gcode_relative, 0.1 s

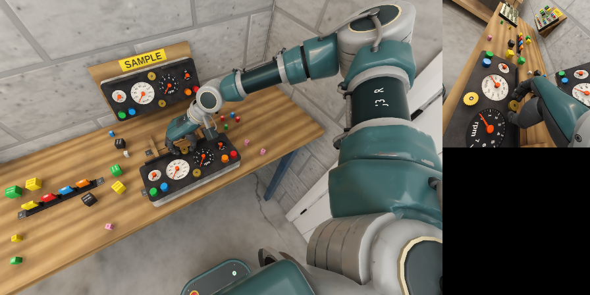R 493 -78 68, 0 0 -100, 29 96 0, 29, tips 15 25 125, 23 69 125, 6 69 125, -10 40 66, -21 39 60. Base. Camera 118 -35 591, 52 -24 -82, -43 -90 0

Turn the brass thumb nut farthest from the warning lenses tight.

G91 G1 X-0.2 Y0.4 Z-0.2 A-0.1 B0.1 C6.8 S29.1
